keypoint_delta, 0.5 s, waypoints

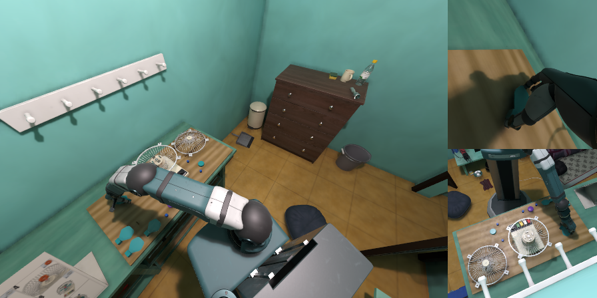R -589 855 324, 10 99 5, -97 8 21, 52, tips 16 2 125, 15 94 126, 6 43 69. Base. Camera 1666, 0 77 64, 100 0 0

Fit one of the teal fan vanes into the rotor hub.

R502472502486502503514499497t500509501i500490501m500500497 B500500500
